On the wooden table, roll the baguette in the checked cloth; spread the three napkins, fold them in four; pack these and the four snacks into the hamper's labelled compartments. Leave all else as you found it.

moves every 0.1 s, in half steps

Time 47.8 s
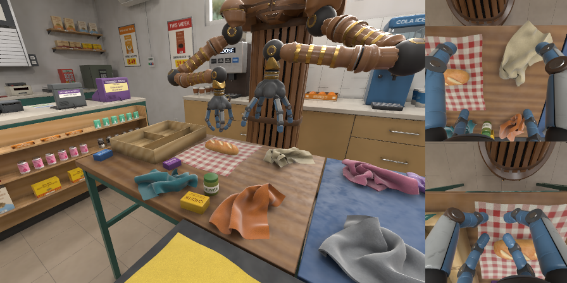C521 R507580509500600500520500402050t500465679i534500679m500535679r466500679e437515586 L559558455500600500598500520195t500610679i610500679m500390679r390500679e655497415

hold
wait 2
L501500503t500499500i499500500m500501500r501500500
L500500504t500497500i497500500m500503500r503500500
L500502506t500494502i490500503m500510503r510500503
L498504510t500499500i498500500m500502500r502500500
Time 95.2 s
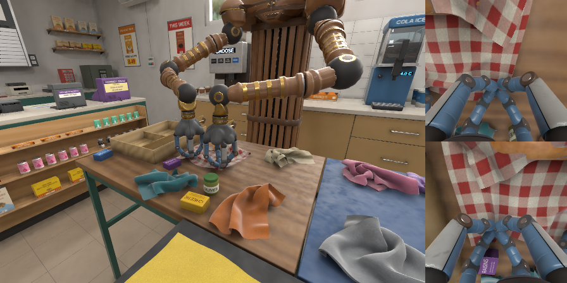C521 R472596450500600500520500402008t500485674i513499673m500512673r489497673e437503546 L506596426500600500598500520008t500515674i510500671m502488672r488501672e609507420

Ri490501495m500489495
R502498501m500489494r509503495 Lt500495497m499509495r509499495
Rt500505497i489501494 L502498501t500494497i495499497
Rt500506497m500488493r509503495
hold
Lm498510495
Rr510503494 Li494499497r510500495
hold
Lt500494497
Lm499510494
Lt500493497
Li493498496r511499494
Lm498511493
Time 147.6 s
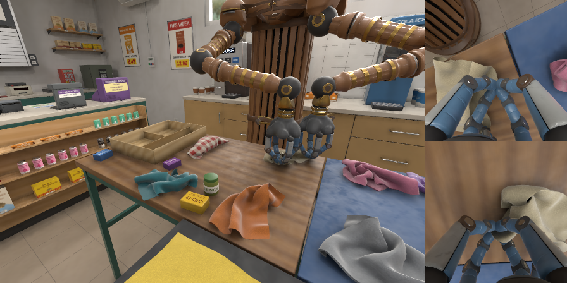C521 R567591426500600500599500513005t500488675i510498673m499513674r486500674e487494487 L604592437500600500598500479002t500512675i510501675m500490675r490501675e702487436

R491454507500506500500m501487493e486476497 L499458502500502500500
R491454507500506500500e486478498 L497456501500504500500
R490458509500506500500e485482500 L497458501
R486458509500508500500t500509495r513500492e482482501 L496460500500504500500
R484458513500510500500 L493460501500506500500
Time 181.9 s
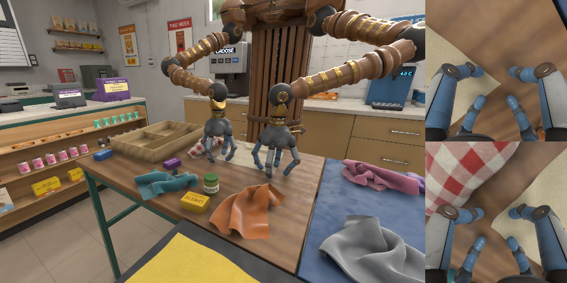C521 R504595449500600500584500446075t500452679i547500679m500547679r453500679e443499529 L558596416500600500586500449075t500547679i547500679m500453678r453500678e655486411

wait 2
Ri501500500
Lm500499501
Li501500501
Rm500501500
Rt500502500i498500500m500499500r502500500 Lt500498500i499500500m500501500r502500500
R503504503t500504499i496500499m500496499r505500499 L500504504i496500499m500504499r503500499
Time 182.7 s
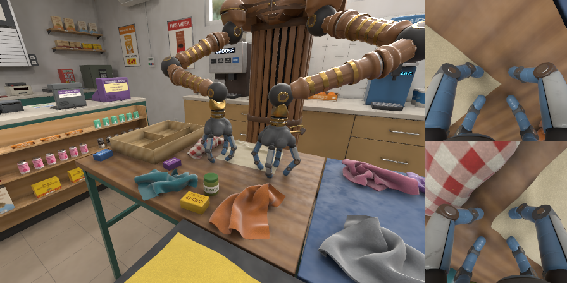C521 R504596449500600500584500446074t500453679i547500678m500547679r454500679e443499530 L558596416500600501586500449073t500546679i547500679m500453679r454500678e654486411

Rt500507498i492500498m500491498r509500497 Li498500500m500502500r501500500
R505504504t500507498i491500498m500491498r510500497 L500502506r501500500
R505502504m500492498 L499502508t500496499i496500499m500505499r505500499
R504502506t500503499i495500499m500493498r505500499 L499504508t500494498i492500498m500508498r509500498
Rt500498502i503500502m500503502r496500503 Lt500496499i495499499m501505499r506500499
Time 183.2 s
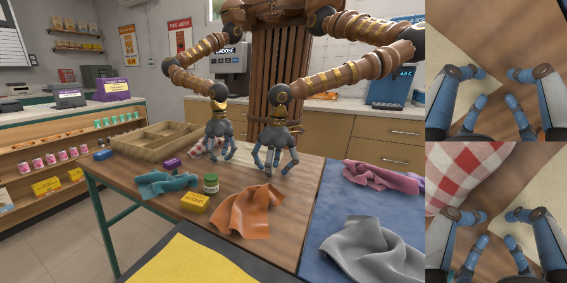C521 R505596449500600500584500446056t500461677i537500676m500537676r464500676e443500529 L557596417500600500586500449062t500541677i540501677m499460677r460500677e654487411

R505500504t500500502i501500503m500501503r498500503 L500502506t500496499i495499499m501505499r505500499
R505500504t500501502i500500502r500500502 L499502508t500498500i498500500m500502500r501500500
R505504504t500503501i498500502m500498502 L499502508t500497500i497500500m500504500r503500500
R505504504t500502499i499501500m501499500r503500499 L499500508t500499500i499500500m500501500r501500500
R505506504t500505498i494501498m501494498r508500497 L499502508t500498500i497500500m501503500r503500499
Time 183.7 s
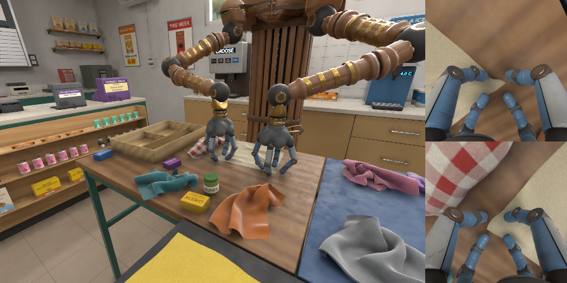C521 R507596449500600500584500446053t500463678i535499678m499535678r464500678e444500529 L557596418500600500586500449055t500538677i536500676m499464676r464500677e654487411

R505506504t500505498r507500498 L499502508i499500500m501501500r501500500
R505504504t500505499i494501498m501494498r507500498 L499502508t500498500i498500500m501503500r503500500
R505502504t500502500i498500500m501498500r502500500 L499502508i500499500m500501500r501500500
Rt500502500i497500500m501497500r503500500 L499502508t500498500i498499500m500503500r503500500
R503502503t500501500i499500500m501499500r501500500 L499502508i499500500m500501500r501500500
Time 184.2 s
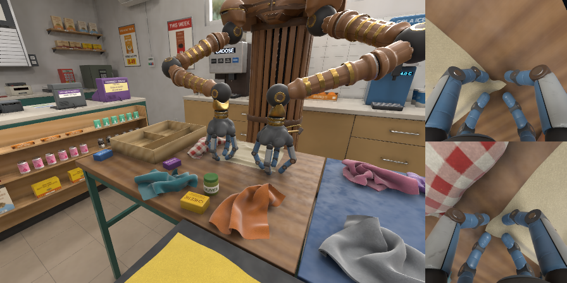C521 R508596450500600500584500446042t500468677i529500676m499530676r472500676e444500528 L557596419500600500586500449050t500536677i533500676m499467676r467500677e653487411

R505502504t500502499i497500499m501497499r503500499 L499502508t500498500i498500500m501502500r502500499
R505502504t500501500i499500500m501499500r501500500 L499502508i499500500m501500500r501500500
R505502504t500502500i498500500m500498500r502500500 L498502510t500498500i498500500m501502500r502500500
R505502504t500500501i501500501m500500501r500500501 L498502510t500499501i500500501m500500501r500500501
R505502504t500501500i499500500m500498500r502500499 L498502510t500498500i498500500m500502500r502500499
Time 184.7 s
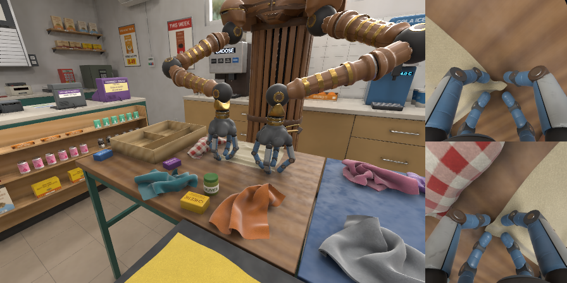C521 R509596450499600500584501446037t500470677i527499676m500528676r473500677e445501528 L557596420500600500586499449045t500534677i531500676m500469676r468500677e653488411

R505502504m500500501r501500500 Li500500501m500500501r501500500
R505502504t500502500i498501500m500498500r503500499 L499502508t500498499i498500499m500502499r503500499
R505502504t500500501i500501500m500500501r500500501 L498502510t500499500i500499500m501500500r501500500
R505502504t500502500i498500500m501499500r502500499 L498502510t500498500i498499500m501502500r502500500
R505504504i498500499m501498499r502500499 Lr502500499
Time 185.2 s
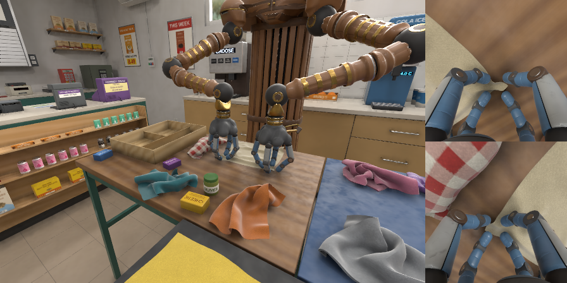C521 R510596450499600500584501446033t500472677i526500676m500525676r475500676e445501528 L556596421500600500586500449041t500531676i529500676m500471676r471500676e653488411

Rt500502500r503500499 L498502506i498500500m500502500
Ri498500500 L498502506t500498500i498500500m500502500r503500500
Rt500501500m500499500 Lt500499500i499500500m500501500r501500500
Rt500501500r501500500 Lt500498500i499500500m500501500r502500500
Ri499500500m500498500r501500500 Li499500500m500501500
Rt500502500 Lr502500500
R501502503i499500500r501500500 Lt500498500i499500500m500502500
Rr501500500 Li499500500
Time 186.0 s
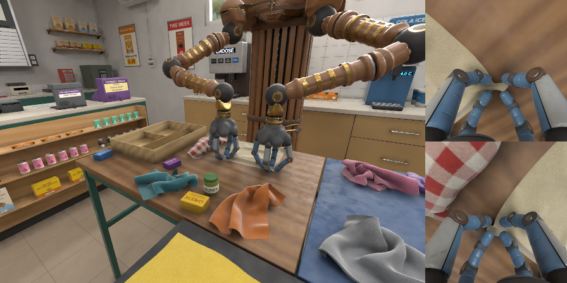C521 R510596450499600500584501446029t500475676i523500675m500523675r478500675e445501528 L556596422500600500586500449035t500528676i526500676m500474676r475500676e653488411

Rt500501500i499500500m500498500 Li498500500r501500500
Rt500501500i499500500r501500500 Lt500499500m500502500r502500500
Rr501500500
Rt500501500i499500500r502500500 Lt500499500
Rm500498499 L501502503t500498500i499500499m500502499
Rt500501500i498500499
Rt500501500 Li499500500r501500500
Rt500501500i499500500m500498500 Li499500500m500502499
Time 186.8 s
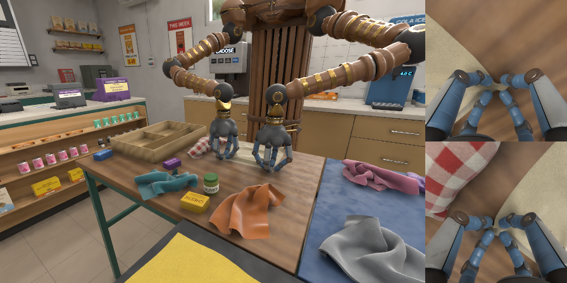C521 R510596450499600500584500446026t500476676i520500675m500522675r481500675e445501528 L556596422500600500586500449030t500525676i524500675m500475675r477500676e653488411

hold
Rt500501500 Li499500500m500502500
Rt500501500i499500500m500498500r501500500
Lt500499500i499500500m500501500r501500499
Lr501500500
Rt500501500 Lm500501500
Ri499500499r501500499 Lr501500500
Rt500501500m500499499 Li499500500
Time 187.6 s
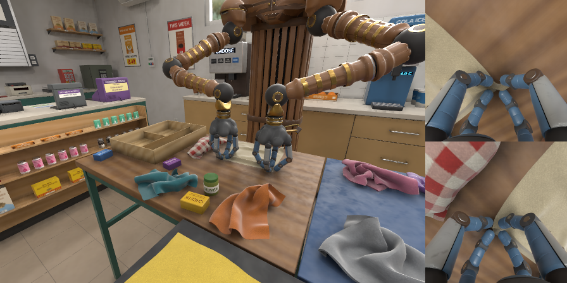C521 R510596450499600500584500446022t500478676i519500675m500520675r482500675e445501528 L556596422500600500586500449027t500524676i522500675m500477675r478500675e653488411

Ri499500500r501500500 Lm500501500
hold
Rm500499500 Lt500499501m500501500
Lr501500500
Ri499500500 Li499500500m500502500
Rm500498500 Lt500499500r502500500
Lt500499500i498500500m500503499
Rt500501501r501500500 Lt500498500
Rt500501500
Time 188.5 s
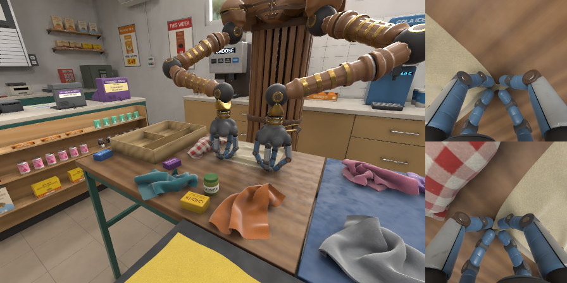C521 R510596450500600500584500446021t500479676i518500675m500519676r483500675e445501528 L556596422500600500586500449023t500522676i520500675m500479676r480500675e653488411

Rt500502500i499500500 Li499500500m500503499r501500500
Rm500498499r501500500 Lt500499500i499500500
Lr502500500
Rt500501500m500498499 Lt500499500i499500500
R501502503i499500500r501500500 Lm500501500
Li499500499
Ri499500500 Lt500499500
Rm500498500 Li499500499m500501500
Li499500500
Rt500501500r501500499
Ri499500499 Lr501500500
hold
